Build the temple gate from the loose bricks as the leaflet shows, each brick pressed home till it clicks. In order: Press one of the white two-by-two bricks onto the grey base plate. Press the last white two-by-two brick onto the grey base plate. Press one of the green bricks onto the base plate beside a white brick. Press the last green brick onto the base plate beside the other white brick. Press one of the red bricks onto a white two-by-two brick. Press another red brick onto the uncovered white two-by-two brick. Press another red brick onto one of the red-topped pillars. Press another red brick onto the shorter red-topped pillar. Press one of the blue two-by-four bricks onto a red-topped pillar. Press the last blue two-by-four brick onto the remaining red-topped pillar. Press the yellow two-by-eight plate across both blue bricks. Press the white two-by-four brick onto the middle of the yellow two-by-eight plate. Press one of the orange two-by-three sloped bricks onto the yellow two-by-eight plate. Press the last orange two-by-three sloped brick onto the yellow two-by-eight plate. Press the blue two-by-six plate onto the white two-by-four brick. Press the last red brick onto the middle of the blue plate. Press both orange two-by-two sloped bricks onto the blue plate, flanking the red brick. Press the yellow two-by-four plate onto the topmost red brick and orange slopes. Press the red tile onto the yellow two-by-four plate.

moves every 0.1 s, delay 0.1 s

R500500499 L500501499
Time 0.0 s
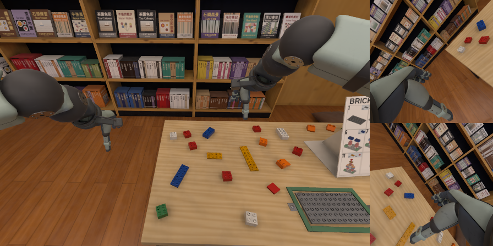C538 R544562352500600500490500600081t513490603i518589604m503590605r489590602e585517274 L447577336500600500509500400081t513510603i518411604m503411605r489410602e409518258 E495539

R500499499 L500499499
R500495499e500494500 L500495499e500494500
R500489499e500488500 L500488499e500488500
R500484499e500483500 L500483499e500482500
R501479499e499480500 L500479499e501480500
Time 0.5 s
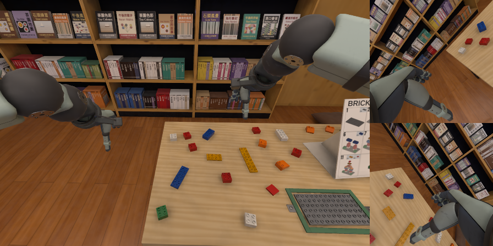C538 R544561352500600500490500600081t513490603i518589604m503590605r489590602e584517274 L447577336500600500509500400081t513510603i518411604m503411605r489410602e409519258 E495539

R500474499e498478499 L500475499e501478499
R500477499e498478499 L500477499e501478499
R500480499e500479500 L500480499e500479500
R500479499e500479500 L500480499e500479500
R500480499e500479500 L500480499e500479500
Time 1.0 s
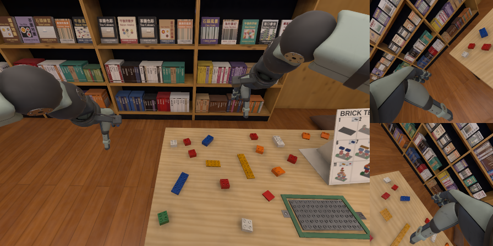C538 R544560352500600500490500600081t513490603i518589604m503590605r489590602e584517273 L447576336500600500509500400081t513510603i518411604m503411605r489410602e409519257 E495539

R500480498e500479500 L500480499e500479500
R500480499e500479500 L500480499e500479500
R500479499e499479500 L500479499e500479500
R500480499e500480500 L500480499e500480500
R500480499e500480500 L500481499e500480500
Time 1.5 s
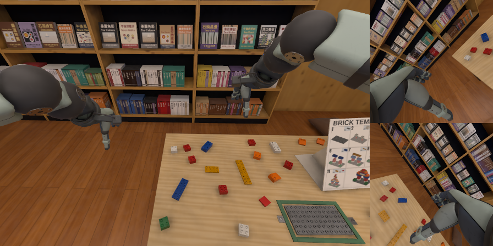C538 R544560352500600500490500600081t513490603i518589604m503590605r489590602e584516273 L447576336500600500509500400081t513510603i518411604m503411605r489410602e409517257 E495539

R500480499e500480500 L500481499e500480500
R500481499e500480500 L500480499e500480500
R500482499e500480500 L501481499e500480501
R500481499e500480500 L500481499e500480501
R500480499e500480500 L500481499e500479500
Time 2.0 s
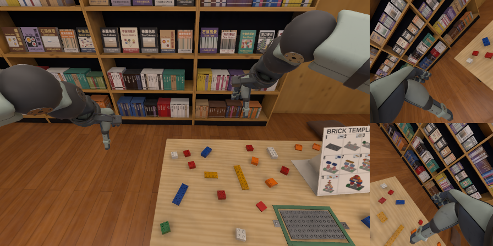C538 R544560352500600500490500600081t513490603i518589604m503590605r489590602e584517273 L447576336500600500509500400081t513510603i518411604m503411605r489410602e409519257 E495539

R500480498e500479500 L500480499e500479500
R500482498e501480500 L500482498e500479501
R500486499e502481502 L500486499e499481502
R500492499e502488502 L500492499e499488502
hold
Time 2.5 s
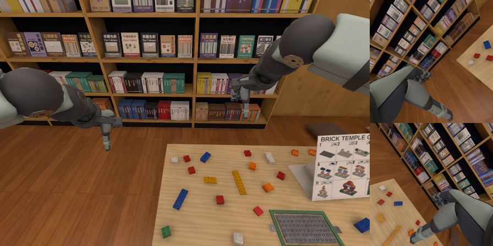C538 R544562352501600500490500599081t513490603i518589604m503590605r489590602e584517274 L447577336500600500509500400081t513510603i518411604m503411605r489410602e409519258 E495539

hold
hold
hold
hold
B500499499
B501493495
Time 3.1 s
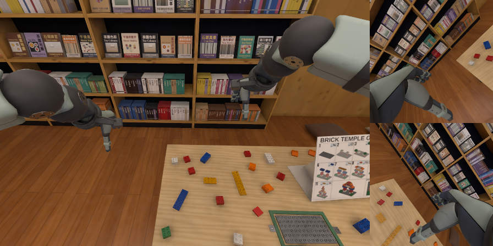C538 R544562352500600500490500600081t513490603i518589604m503590605r489590602e585517274 L447578336500600500509500400081t513510603i518411604m503411605r489410602e409518258 E495539

B502484487
B503473479
B503463471
B504455464
B504448458
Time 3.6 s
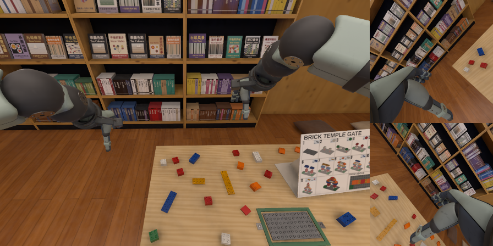C538 R544562352501600500490500600081t513490603i518589604m503590605r489590602e586517274 L447578336501600500509500400081t513510603i518411604m503411605r489410602e410518258 E495539

B504442454
B505438451
B505436449
B505435448
B504436449
